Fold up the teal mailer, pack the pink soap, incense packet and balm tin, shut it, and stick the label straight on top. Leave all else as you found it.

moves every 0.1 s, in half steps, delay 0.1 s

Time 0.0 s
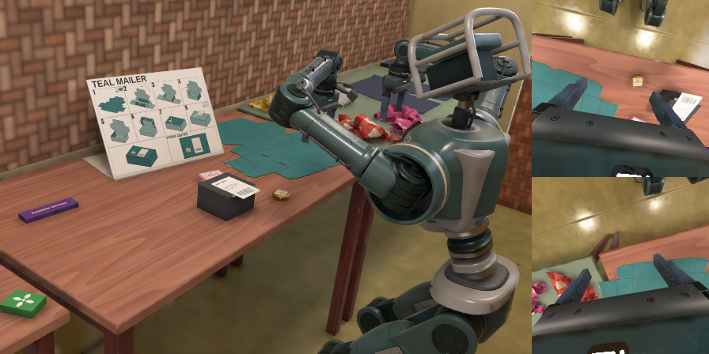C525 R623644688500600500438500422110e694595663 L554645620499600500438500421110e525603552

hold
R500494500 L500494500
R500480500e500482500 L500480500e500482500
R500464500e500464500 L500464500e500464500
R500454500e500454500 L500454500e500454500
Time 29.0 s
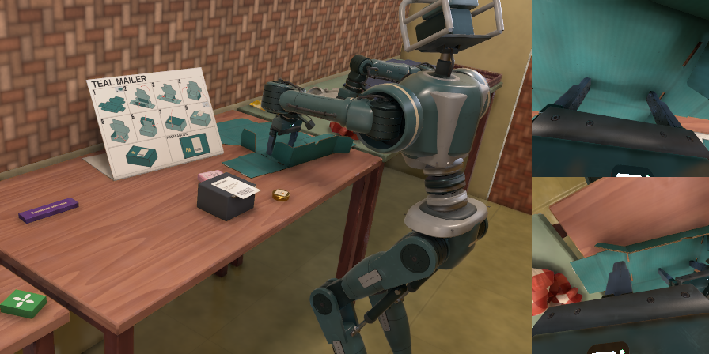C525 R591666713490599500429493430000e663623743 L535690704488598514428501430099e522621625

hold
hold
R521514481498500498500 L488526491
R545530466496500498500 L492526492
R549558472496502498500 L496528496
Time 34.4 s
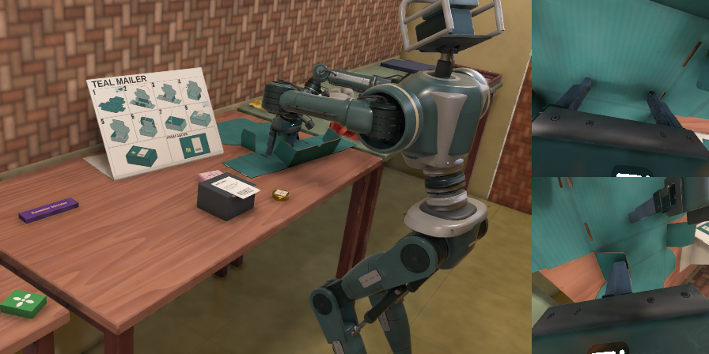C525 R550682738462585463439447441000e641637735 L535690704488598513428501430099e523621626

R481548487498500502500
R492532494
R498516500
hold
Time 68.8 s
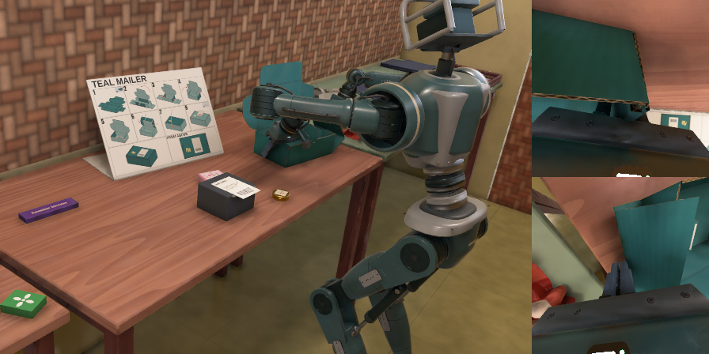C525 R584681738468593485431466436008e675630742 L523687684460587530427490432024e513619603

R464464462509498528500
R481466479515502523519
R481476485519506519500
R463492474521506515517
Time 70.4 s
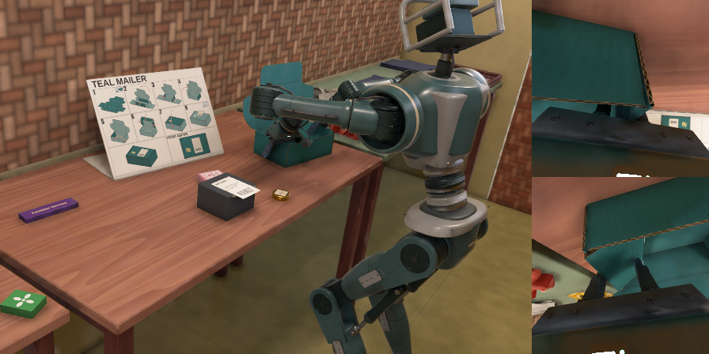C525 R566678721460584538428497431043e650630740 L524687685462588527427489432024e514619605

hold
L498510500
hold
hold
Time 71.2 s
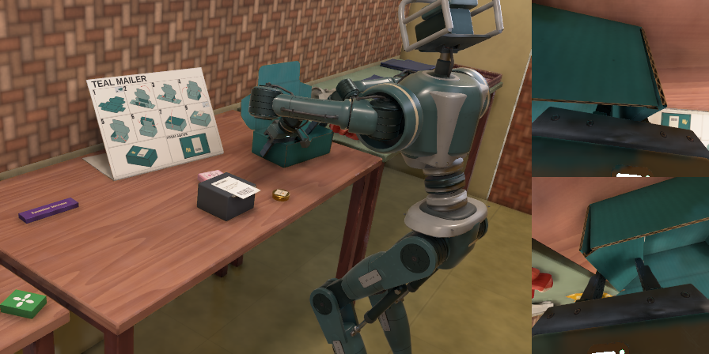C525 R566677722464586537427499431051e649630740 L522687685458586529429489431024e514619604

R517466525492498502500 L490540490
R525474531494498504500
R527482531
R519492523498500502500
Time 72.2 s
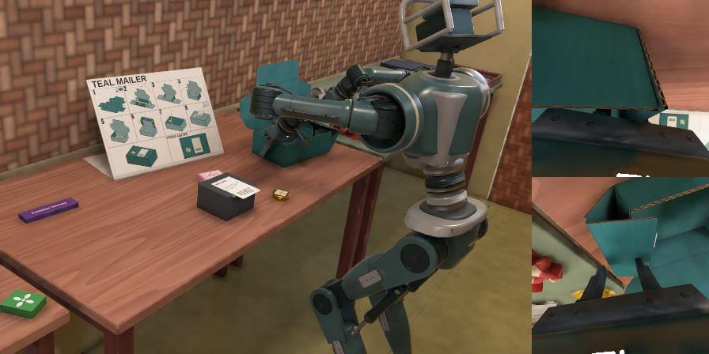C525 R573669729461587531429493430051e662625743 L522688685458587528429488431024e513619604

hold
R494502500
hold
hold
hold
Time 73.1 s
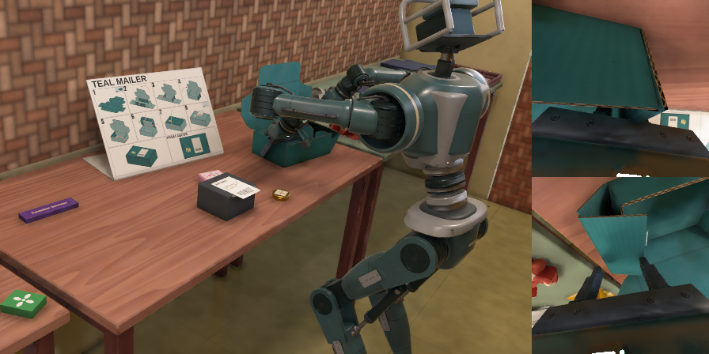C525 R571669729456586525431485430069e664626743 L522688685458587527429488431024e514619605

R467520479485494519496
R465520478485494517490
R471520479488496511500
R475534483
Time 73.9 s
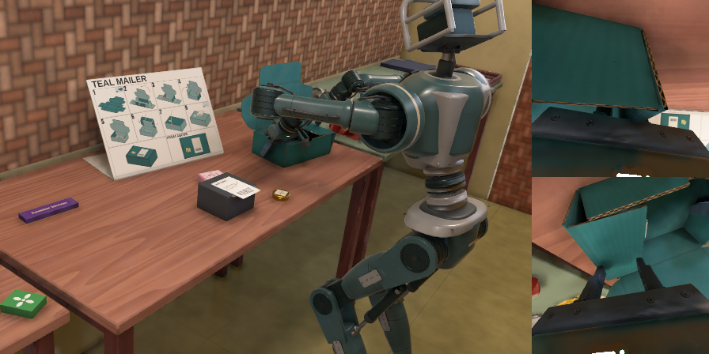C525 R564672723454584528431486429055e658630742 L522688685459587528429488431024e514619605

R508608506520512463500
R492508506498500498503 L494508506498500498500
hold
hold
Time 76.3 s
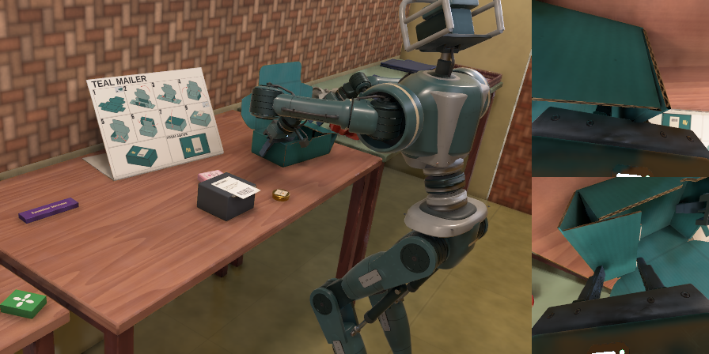C525 R566671724440579515438467429057e669632742 L522688686459587528429489430024e514619605

hold
hold
hold
R504524496501502484486
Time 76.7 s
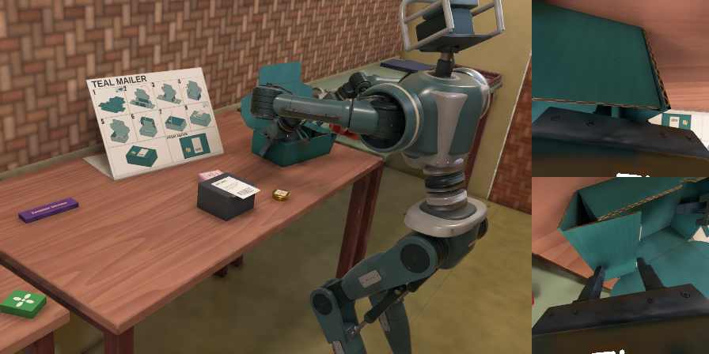C525 R566671724440579515438467429057e668632742 L522688686459587528429489430024e514619605

R512520509513508471500
R521514517519512467500
R525504521521512469512
R529490529513508479500
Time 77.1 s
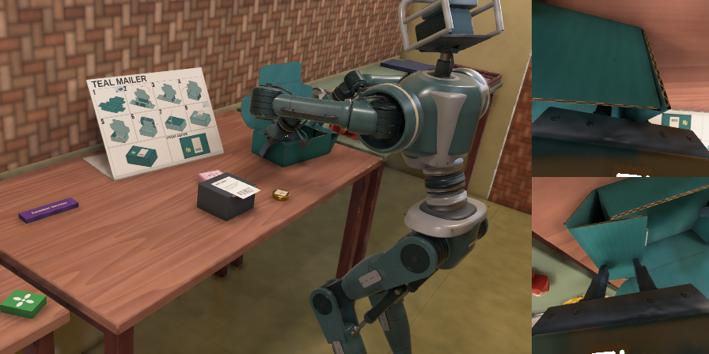C525 R569673727456586528430487430043e662630742 L522688686459587528429489430024e514619605

R534482535502502494525
R527488531492498506500
R515500521487496515521
R507514516481492521500
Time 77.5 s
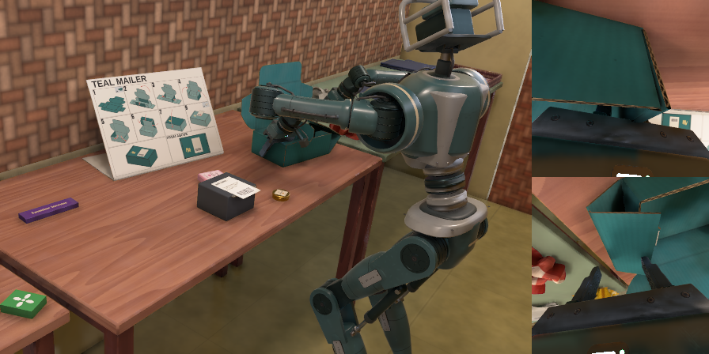C525 R576670733458586528429489431075e667627743 L522688686459587528429489430024e514619605

R501522512477490527506
R494530506471488531500
R488532499472488535495
R489526486477492529500
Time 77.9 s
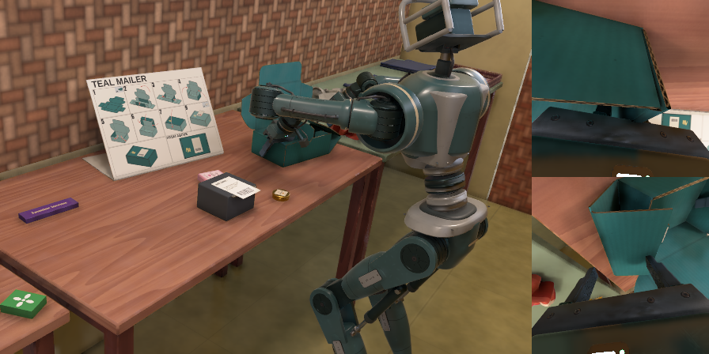C525 R576675735439579508440461430086e681631742 L522688686459587528429489430024e514619605

R493518472483494521484
R487508471489494513500
R479500475492496508485
R473492477
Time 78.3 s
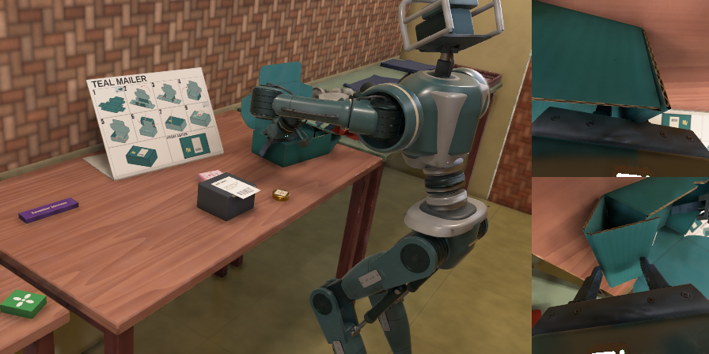C525 R574678730428570497450445433062e687634740 L522688686459587528429489430024e514619605

R469490473502500496497
R465490472507504488500
R467496471513506483500
R477500483509504488500
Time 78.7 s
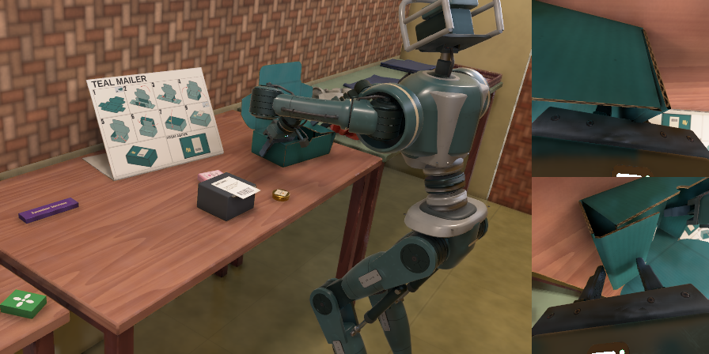C525 R567676724432573500446450432055e679636741 L522688686459587528429489430024e514619605

hold
hold
hold
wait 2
R500502500
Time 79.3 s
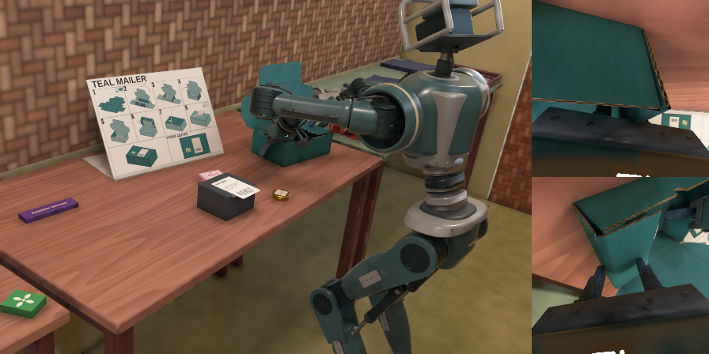C525 R566675722434575503444454432055e673636741 L522688686459587528429489430024e514619605

hold
hold
R498502500
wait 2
R494506498504500496500
R490510494510504490500
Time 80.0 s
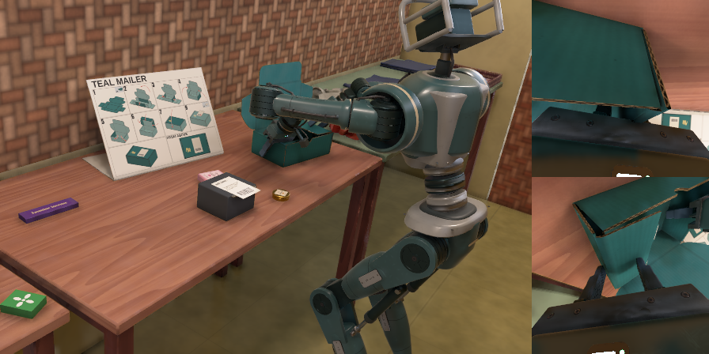C525 R566675722434575503444454432055e674636741 L522688686459587528429489430024e514619605

R490516494517508477500e444490503
R492524496525510467500e426484501
R492526500529512467500
R494530502527512469496
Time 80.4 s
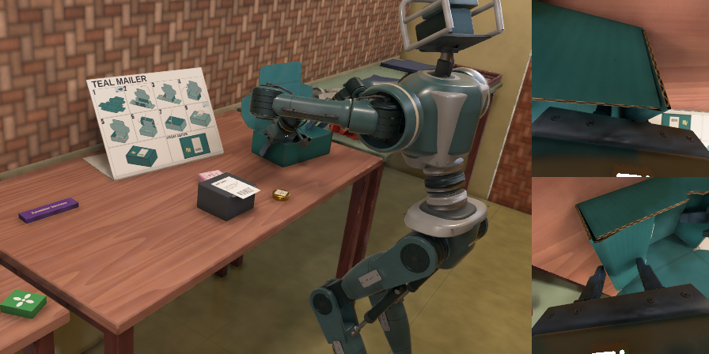C525 R565678722446583516435472430055e663634741 L522688686459587528429489430024e514619605

R498534506525510471500
R502536510523508473490
R509536512521508477500
R513536513519508479487
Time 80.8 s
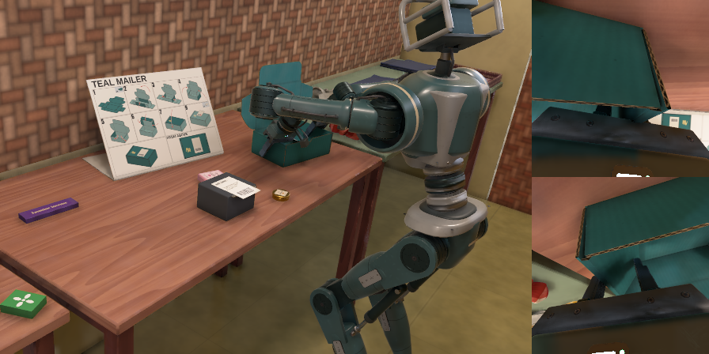C525 R565683723466587536427500432045e649633739 L522688686459587528429489430024e514619606

R515526515513506485500
R511512514504502494472
R506512510492498506500
R504514508485496513500
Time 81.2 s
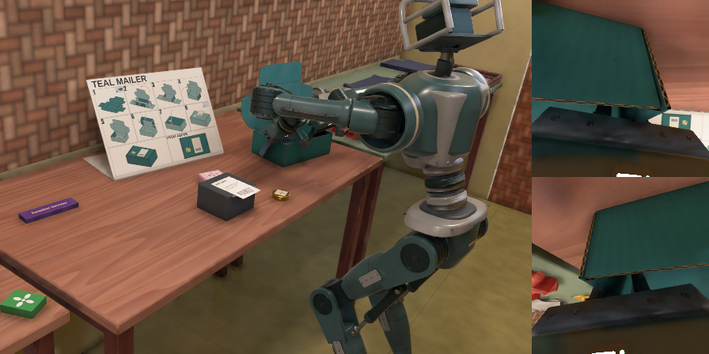C525 R567687725475586545425512435027e645633738 L522688686459587528429489430024e514619606

R500516504488498507500
R498516502496500500500
hold
R498514502498500498497
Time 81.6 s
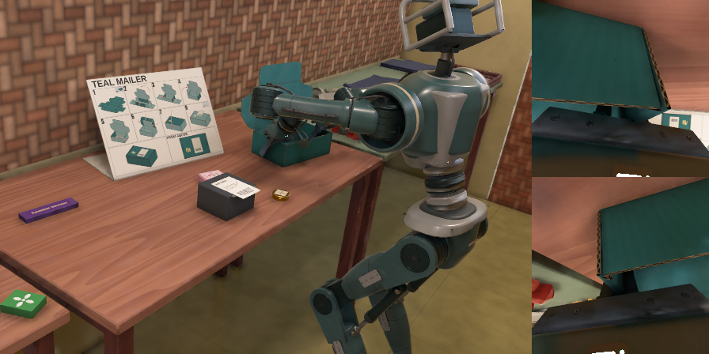C525 R568687726467586538426502432009e652634739 L522688686459587528429489430024e514619606

R498516504 L497536488
R504516510500502496503 L493524484504498508500
R513518515502504492515 L489512480502498510500
R517516519508504490500 L487508479502498510500
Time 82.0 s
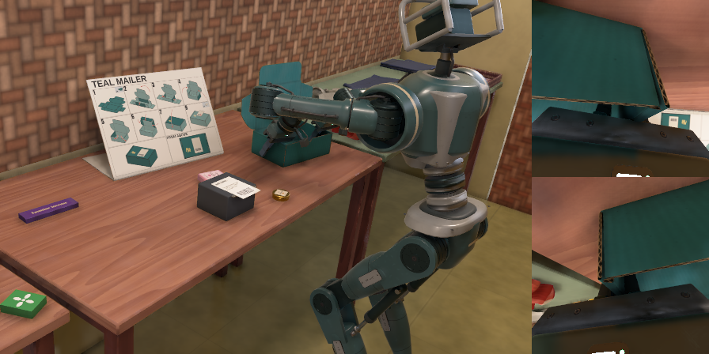C525 R569689726469587539426504433018e652634739 L521687686458587527430488430024e514619606

R515512515509504488500 L485510481
R515518515510504490500 L485518485504500508500
R515528515508506492500 L485524485
R513540513 L485536485
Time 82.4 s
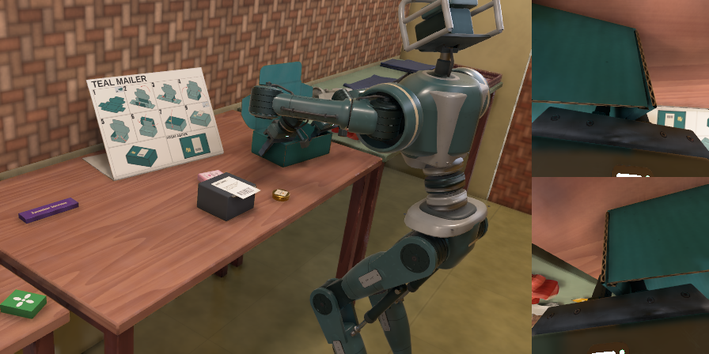C525 R570689727473586543426510434026e650634739 L521687685456585527430486430025e514619605

R513550513 L485546485
R513550513 L485548485
hold
hold
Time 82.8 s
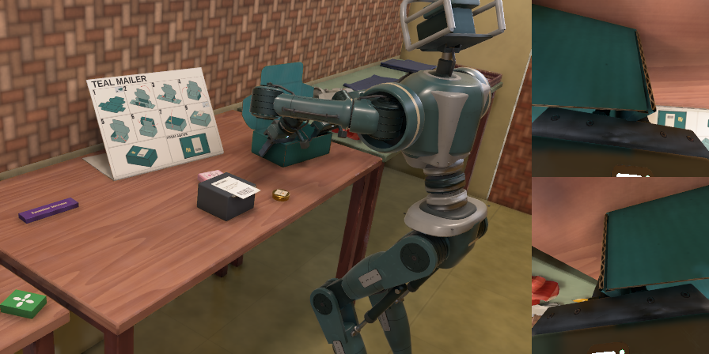C525 R570690727473586543425510434025e649634739 L521687685456585529430487430024e514619605

R506526508500502496505 L492524490502500500505
R500502504496500500500 L498502496506502496500
R498472500496498504500 L502472498510504494500
R498438494494498508500 L508442498512504493500
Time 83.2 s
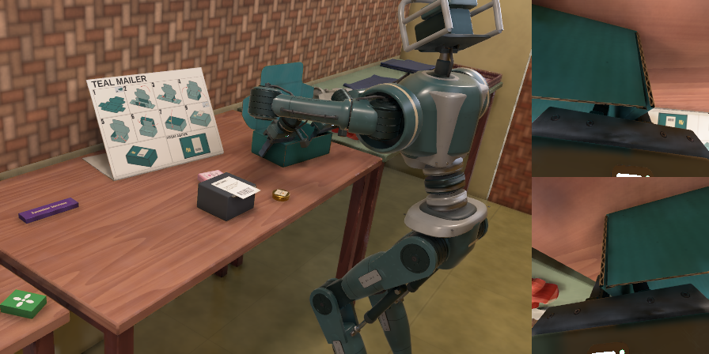C525 R570689727474588540425508434030e650634739 L522686684459587529430490430029e513619604

R507410480488496507500 L520412491507504488500
R525404473482500503500 L523406475501500484500
R565418485478514499500 L499426436499484480500
R602440501478530497500 L469454399499466476500
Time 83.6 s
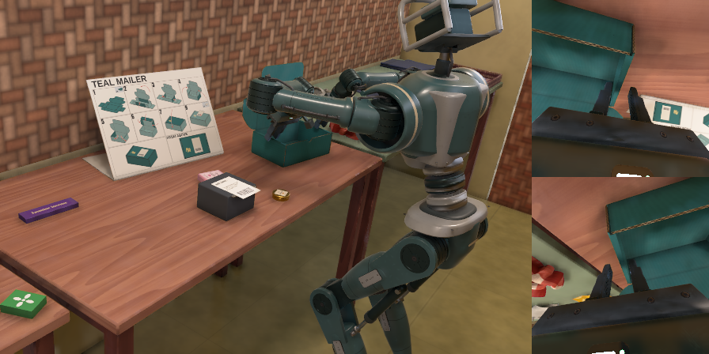C525 R573671723470590531425498434030e654627741 L525668680468589533429500430029e512612596

R619450513476540497500 L453470382497456476500
R623452515476544497500 L448472378497452476500
R621454515476542497500 L453472380497452476500e521494385
R615456513476540497500 L455474386497454476500
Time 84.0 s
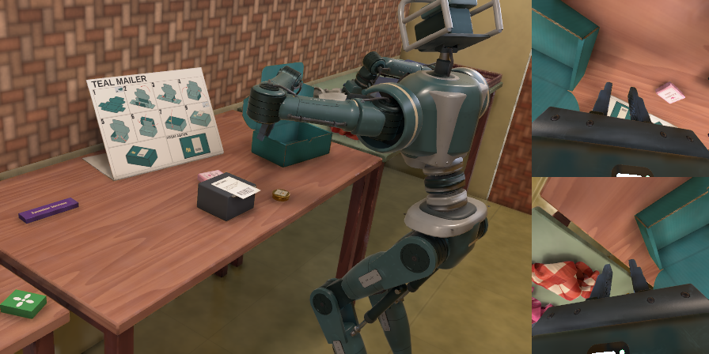C525 R598659725479595522409490459030e673622743 L516661655476594523456510411029e512610573

R593464510480532497500 L464480408497464480500
R568472507486524497500 L471486431497472486500
R538486504492514498500 L484492463498484492500
R516496503 L491498484
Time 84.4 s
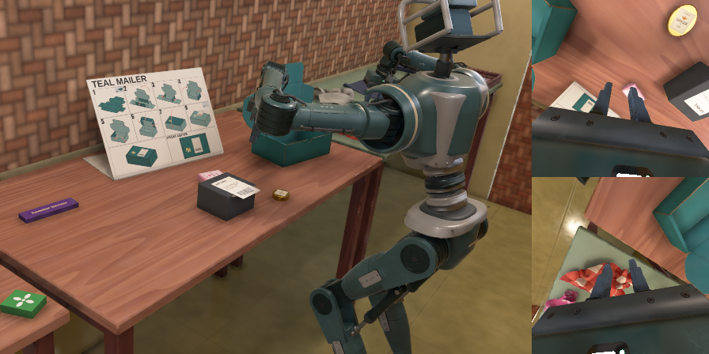C525 R616652727484598514403487481030e692618740 L509657638484597517480513403029e518611554

hold
R500502500500500498500
hold
hold
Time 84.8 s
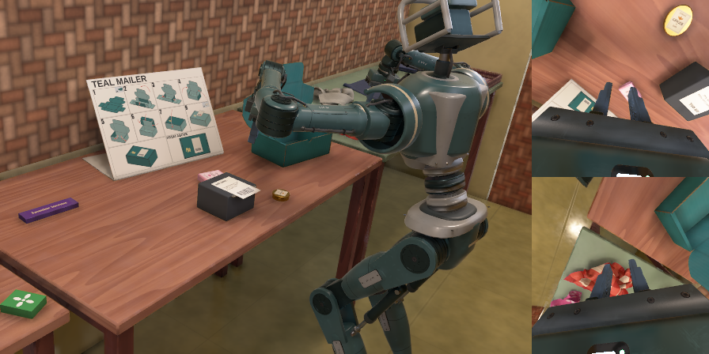C525 R617651727485598513402487482030e694618740 L508657637484597516481513403029e518611553

hold
R500500500
R502500500 L504498500
hold
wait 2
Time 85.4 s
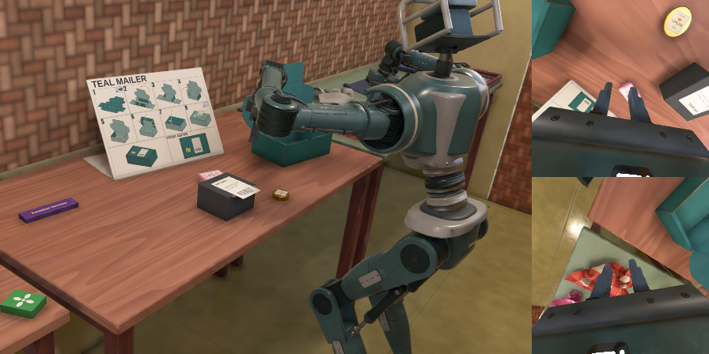C525 R617651727485598513402488482030e694618740 L509656637484597516481513403029e518611553

hold
B500501499
B499504499
B498508498
B498511498
L500502498 B498514497
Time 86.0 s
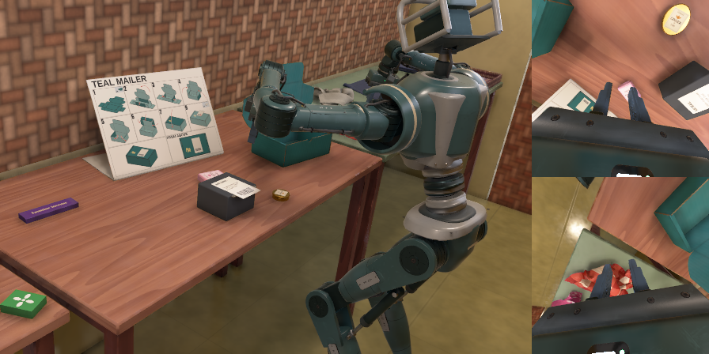C525 R616651725485598513402487482030e694618738 L508656635484597516481513403029e517611552

R500500500 B497517496
B496520496
B496522495
B495525494
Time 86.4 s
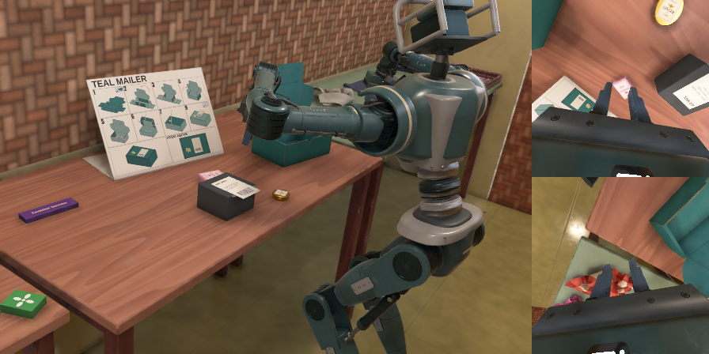C525 R613651719485598513402487483030e691618731 L503657630484597516480513403029e512611547

B495527494
B494530494
B494532493
B494534492
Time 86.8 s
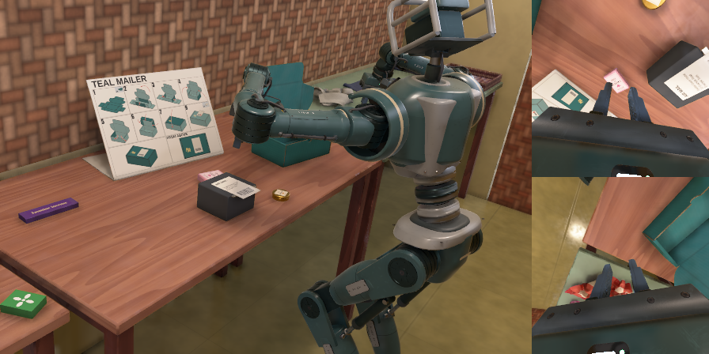C525 R608651709485598514402487485030e687618721 L497657623485597516478513403029e505611540

B494535492
B493537492
B493538492
B493539491
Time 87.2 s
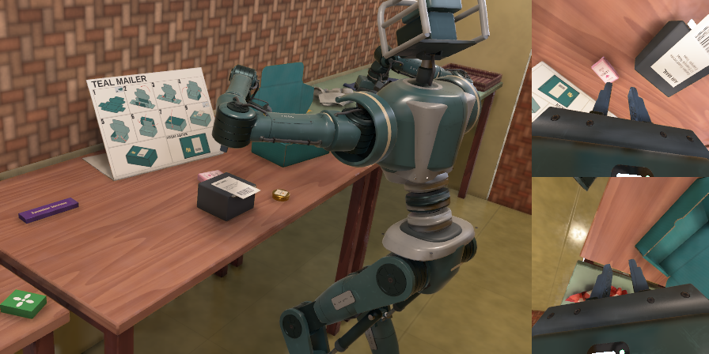C525 R601651697486598514402487488030e680618707 L488657613485597517476513404029e494611530

B493539491
B493539491
B493540491
B492540491
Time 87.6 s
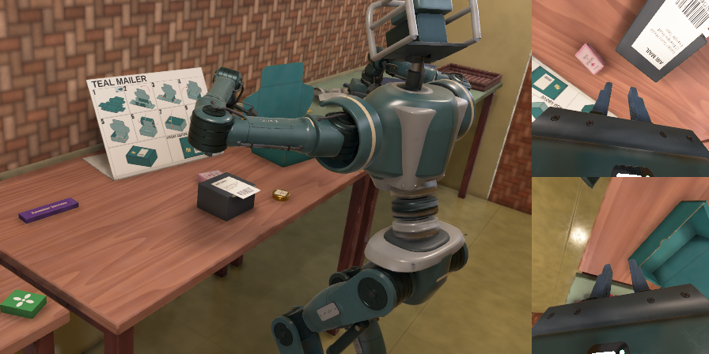C525 R594651684486598514401487490030e673618692 L478657603486597517473513405029e482611520

B492540491
B493539492
B494538492
B493537492
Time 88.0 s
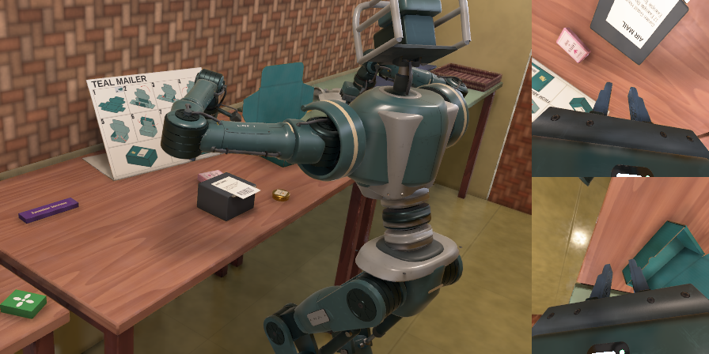C525 R585651671487598515401488493030e665618677 L468657593486597518471513405029e469611510

B493536492
B494534492
B494532493
B494530493
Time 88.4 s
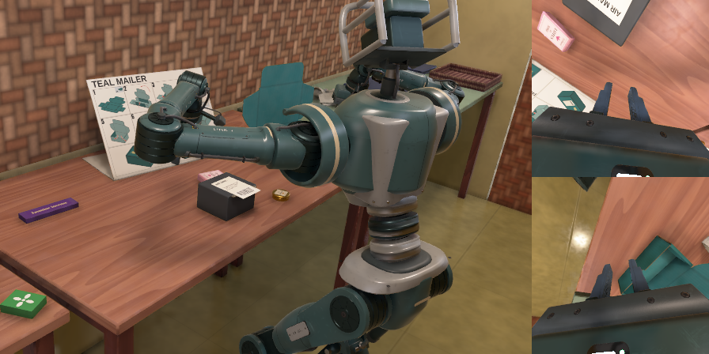C525 R578651659487598515401488495030e657618663 L458657584486597518468513406029e458611501

B495528494
B495526494
B496523495
B496520495
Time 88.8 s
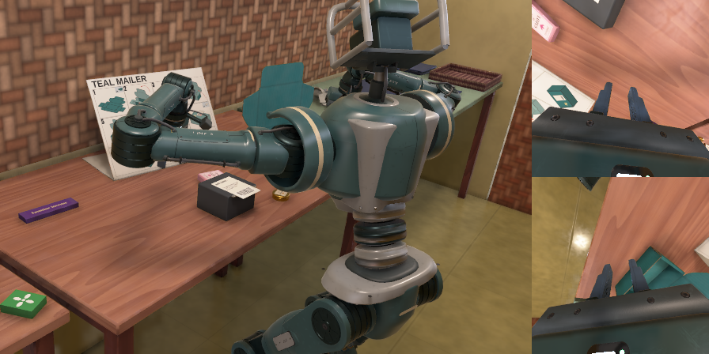C525 R572651650487598515401488497030e651618652 L451657578487597518467513407029e448611494

B497518496
B497515497
B498512498
B498509498
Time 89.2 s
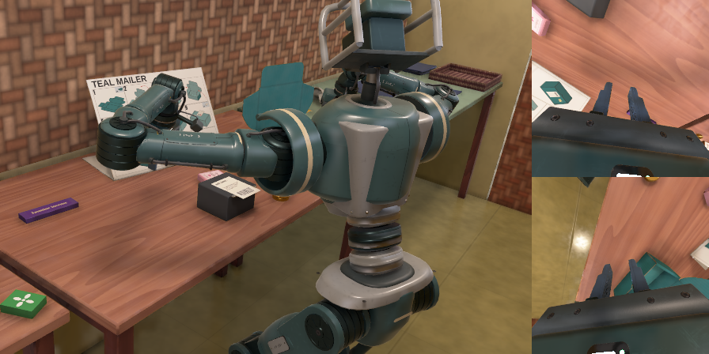C525 R568651645487598515401488498030e647618645 L446657574487597518466513407029e442611490

B499506498
hold
hold
hold
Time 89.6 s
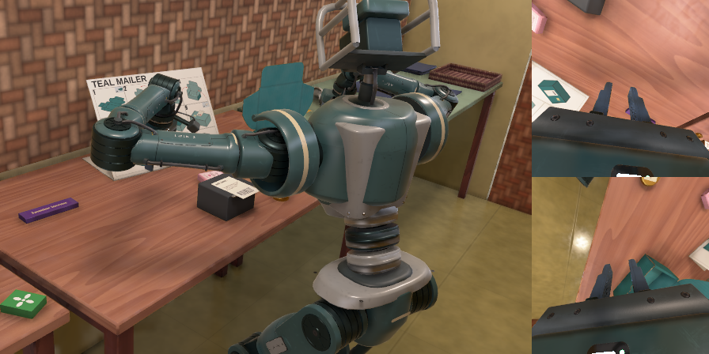C525 R567651644488598516401488499030e645618643 L445657573487597518465513407029e440611489

hold
hold
L474506493500486496534
L443512485500472494500
L415520480500458490500
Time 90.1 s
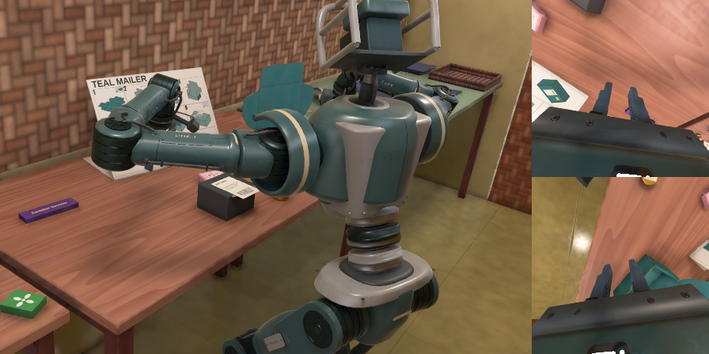C525 R567651644487598515401487499030e645618643 L443657572487598518469513406030e440611488

L397524479497446488500
L387528481495438488500
L385530485493436488500
L383532489490432490500
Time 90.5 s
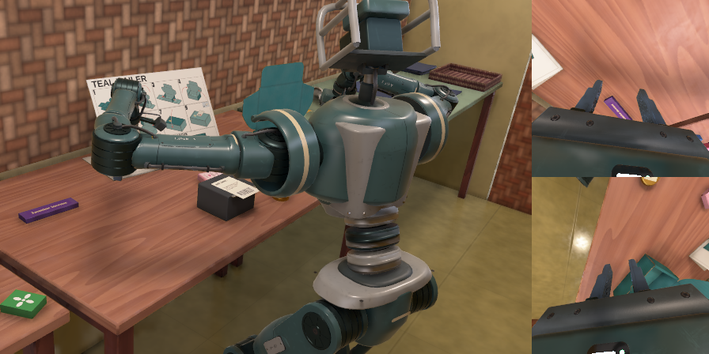C525 R567651644487598516401487499030e645618643 L422662568490599512507513401063e440613487

L383530491488430495500e487494567
L386528495488432499500
L390526495490436500500
L410522494490448502500
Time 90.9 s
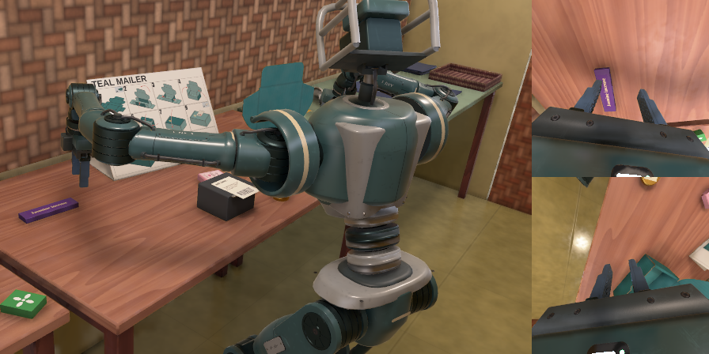C525 R567651644487598516401488499030e645618643 L397668566494600500554504416063e438613500

L436514495492464502500
L466506500496480502500
L486502501498492502500
hold
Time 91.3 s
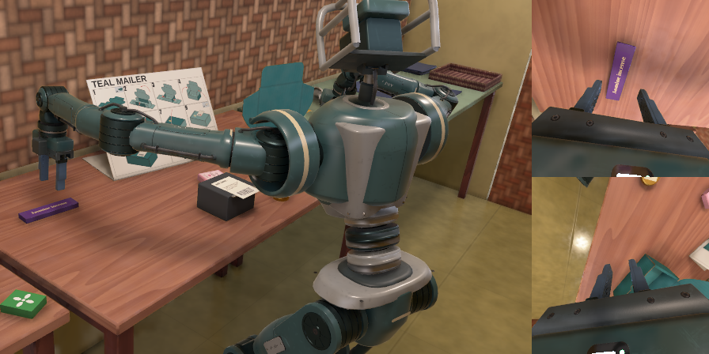C525 R567651644487598516401488499030e645618643 L383672564495600493576499435063e438614514

hold
L500500502
hold
L500506500500500500497
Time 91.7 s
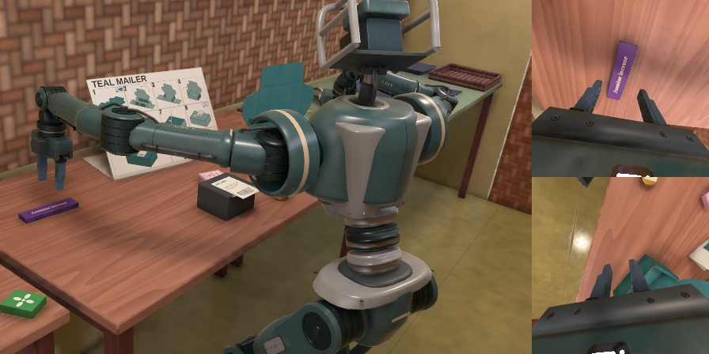C525 R567651644487598515401488499030e645618643 L382672564494600493577500436063e438614514

L498530500500504500496
L496556498500508500500
L496564498500506502497
L496558496
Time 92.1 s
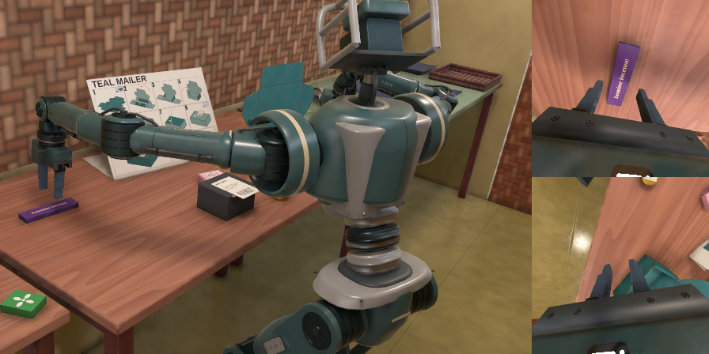C525 R567651644487598515401488499030e645618643 L382680564494600493575500433057e438617515

L496550496500502500500
L496542496
L498526498
L500512500502500500497
